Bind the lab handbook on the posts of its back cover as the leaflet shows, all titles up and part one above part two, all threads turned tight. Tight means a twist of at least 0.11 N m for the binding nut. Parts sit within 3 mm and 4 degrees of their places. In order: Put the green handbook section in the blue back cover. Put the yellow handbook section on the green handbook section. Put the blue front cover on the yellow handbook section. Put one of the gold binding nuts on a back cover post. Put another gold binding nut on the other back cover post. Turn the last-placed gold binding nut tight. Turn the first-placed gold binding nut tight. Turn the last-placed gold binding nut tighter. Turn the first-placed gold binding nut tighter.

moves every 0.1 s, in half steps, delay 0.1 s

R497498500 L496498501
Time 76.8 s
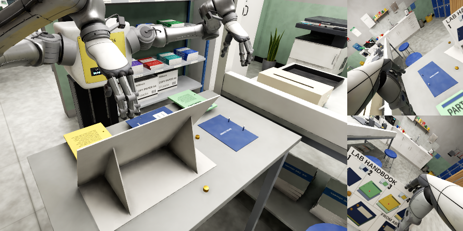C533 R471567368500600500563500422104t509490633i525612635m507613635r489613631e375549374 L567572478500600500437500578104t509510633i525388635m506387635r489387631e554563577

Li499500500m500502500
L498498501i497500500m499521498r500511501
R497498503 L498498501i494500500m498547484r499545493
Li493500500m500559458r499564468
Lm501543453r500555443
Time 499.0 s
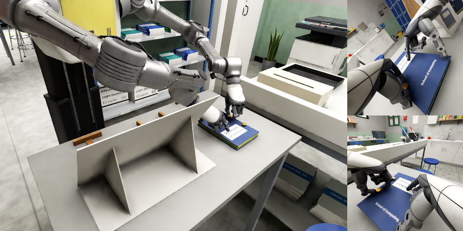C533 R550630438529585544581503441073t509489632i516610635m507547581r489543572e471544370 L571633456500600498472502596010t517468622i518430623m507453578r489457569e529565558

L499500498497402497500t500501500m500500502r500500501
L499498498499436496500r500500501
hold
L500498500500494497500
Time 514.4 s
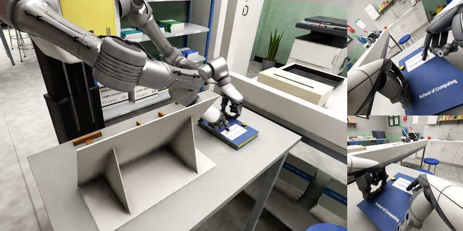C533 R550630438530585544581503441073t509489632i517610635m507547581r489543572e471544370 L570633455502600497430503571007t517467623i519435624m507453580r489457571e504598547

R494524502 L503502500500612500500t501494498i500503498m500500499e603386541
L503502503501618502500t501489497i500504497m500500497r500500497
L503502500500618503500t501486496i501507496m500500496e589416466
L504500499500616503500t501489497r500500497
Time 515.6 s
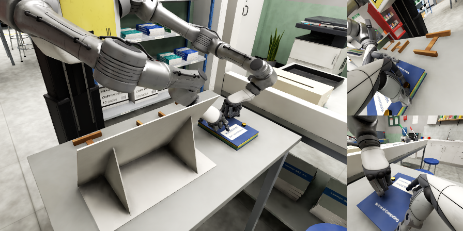C533 R550630438530585544580503441073t509489632i517610635m507547581r489543572e471544370 L570633454496600498597504523004t517464622i518433624m507453575r489457566e541566520

L500502503503462500500i501500499
L500502503502422499500t499504500i500498499
L501500504500402500500i499497499
L501500504498396501500i499496500
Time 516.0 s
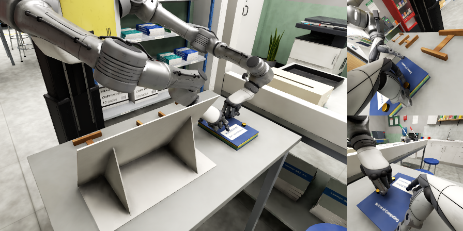C533 R550630438530585544580503441073t509489632i517609635m507547581r489543572e471544370 L570633455497600499579503561009t517467622i518431623m507453575r489457566e537569531

Ri497488502 L500500503497396500500m500500501r500500502
L498500501499396498500t500501500m500500503r500500503e451518597
L498500501499396498500r500500503
L497500500497396500500r500500502
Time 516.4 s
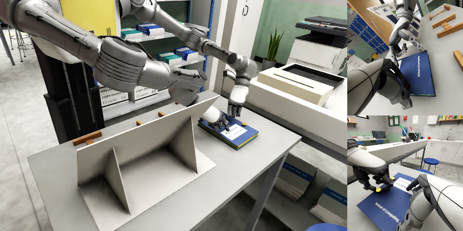C533 R550630438530585544581503441073t509489632i517610635m507547581r489543572e471544370 L571633455499600499527502596011t517468622i518429623m507453577r489457569e531571546

L494500500496396498500m500500502e427564541
L495500497497396497500r500500501
L495500497497398497500r500500501e408608476
L496498498497402497500
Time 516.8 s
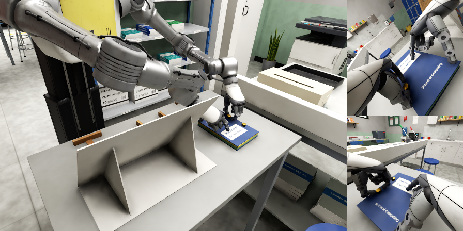C533 R550630438530585544581503441073t509489632i517610635m507547581r489543572e471544370 L571633455500600497448502585012t516469622i518429623m507453580r489457570e513588554

L497500500500436497500r500500501
L500500500502472496500
hold
hold
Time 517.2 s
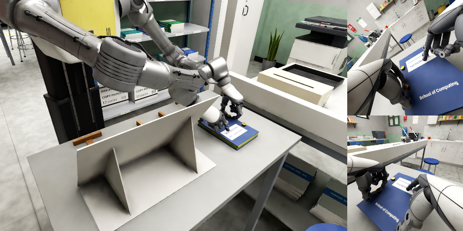C533 R550630438530585544581503441073t509489632i517609635m507547581r489543572e471544370 L571633456502600497426504567012t516469622i518429623m507453580r489457571e506596549

hold
R494522502
Ri497488502
Ri496488502
hold
hold
hold
hold
hold
Ri497488502
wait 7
Ri498488502
L499498498t500498500i500502500
Lt500496500i500504500
Li500504500
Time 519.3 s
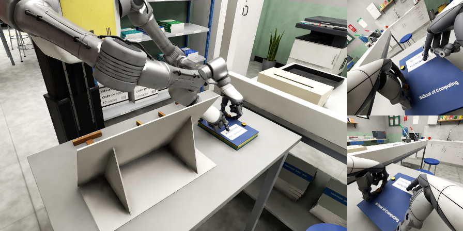C533 R550630438530585544581503441073t509489632i516609635m507547581r489543572e471544370 L570633455503600498426504567011t517468622i518429623m507453580r489457571e505597548

L499498498t500501500i501504500
Li501505500
hold
L499500498i500504500
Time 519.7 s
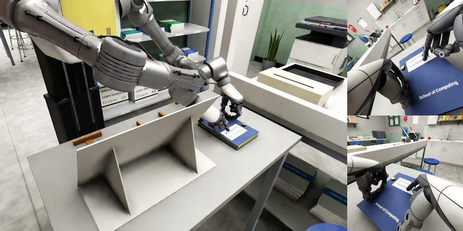C533 R550630438530585544581503441073t509489632i516609635m507547581r489543572e471544370 L570633455503600498426504567008t517469622i519435624m507453580r489457571e505597548

Li500505500
Li500501500
Lt501491498i502508496m500500499r500500498
L497500500500512500500t501483495i503515491m500500496r500500497
L499500498500544500500t502478492i504520488r500500497
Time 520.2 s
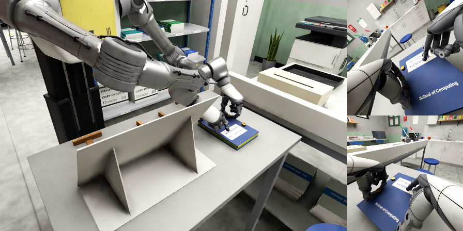C533 R550630438530585544581503441073t509489632i516609635m507547581r489543572e471544370 L570633455503600498427504569005t517466622i519438623m507453578r489457570e506596549

L499500498500576500500t502480492m500500496r500500497
L502498499498590501500t502479493i504520489m500500497r500500497
L502498499500594503500t502479493m500500497r500500497e585400514
L503500500500592503500t502479493m500500497r500500497
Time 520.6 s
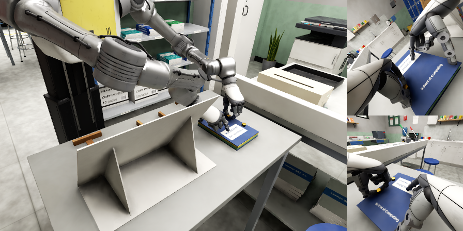C533 R550630438530585544581503441073t509489632i516609635m507547581r489543572e471544370 L570633455501600497478503597004t517466622i519439623m507453574r489457566e521578556

L503500500500592503500t502479493m500500497r500499497
L503498500498594501500t502479492m500500497r500499497e557460441
L502498499498586501500t502480493m500500497r500499497
L503498497500562503500t502480492m500499497r500499498
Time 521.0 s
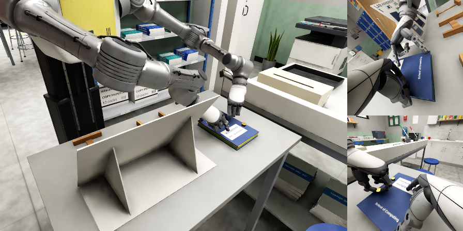C533 R550630438530585544581503441073t509489632i517609635m507547581r489543572e471544370 L570633455500600497534503594004t517465622i519438623m507453570r489456563e530569550

L504498499501536502500t502480492
L503498500501522502500t502480492r500498499
L503498500500516500500t502480492m500499499
Lt502480493
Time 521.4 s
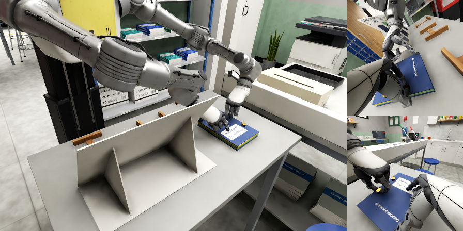C533 R550630438530585544581503441073t509489632i517610635m507547581r489543572e471544370 L570633455498600497557504582004t517465621i519438623m507452568r489454561e534568542

Lt502480493
Lt502480493
Lt502480492
Lt502480492
L500500500t502480492
Lt502480492
Lt502480492
Lt502480493i504521488
L499500498t502480493
Lt501480492
L500500500t501480492
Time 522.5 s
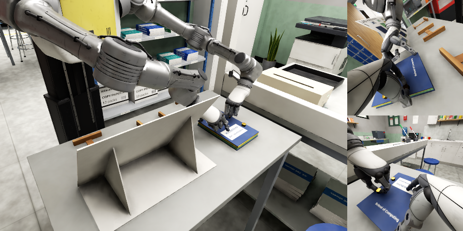C533 R550630438530585544581503441073t509489632i517609635m507547581r489543572e471544370 L569633455498600497559504581005t517465622i519438623m507451567r489453560e535568541

Lt501480492
Lt501480492
Lt500489496i502512494
Lt500499500i500501500
Lt500501500i500499500
hold
Lt500501500
Li500500499
Lt499504500i499497500
Lt499506500i499492500m500501505r500502505
Lt499504500i499492500m500502508
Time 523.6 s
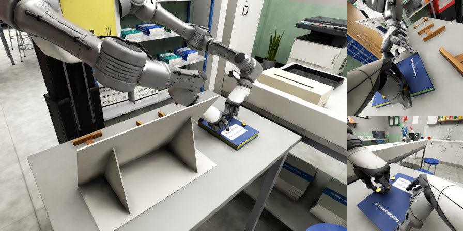C533 R550630438530585544581503441073t509489632i517609635m507547581r489543572e471544370 L570633455498600497559504581012t516470622i518433624m507451568r489454561e535568541

Ri497488502 Lt500501500i500496500m499501509r500501506
Lt500498500m499501507r500501506
Lt500497500i500501500m500500505r500501505
Lm500500503r500501504
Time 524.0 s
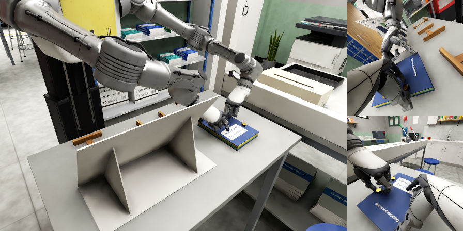C533 R550630438530585544581503441073t509489632i516609635m507547581r489543572e471544370 L570633455498600497559504581014t516471622i518428624m506453578r489456568e535568541

hold
Lm500500501
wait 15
L503498497500484500500
L507498496500466500500
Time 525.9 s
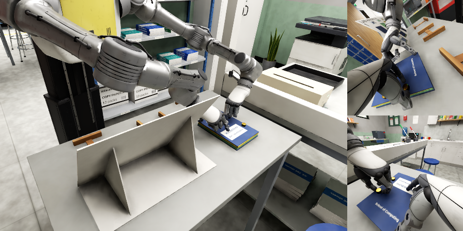C533 R550630438530585544581503441073t509489632i516609635m507547581r489543572e471544370 L570633455498600497556504583012t516469622i518428624m507453580r489456571e534568542

L506500500500440500500
L501502502500420500500
L497502503500410500500
L497498500499408498500
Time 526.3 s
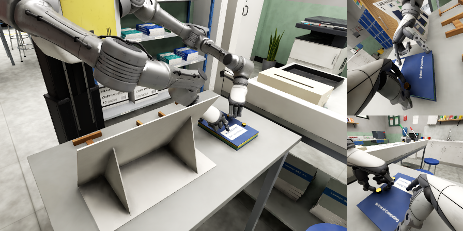C533 R550630438530585544581503441073t509489632i516609635m507547581r489543572e471544370 L571633455499600498508502600012t516469622i518429624m507453580r489456571e528570553

L496498498499406498500e434568527
L496498498497406497500t500499500i500502500
L496500498499406498500t501495500i501505500
L499500498500412497500
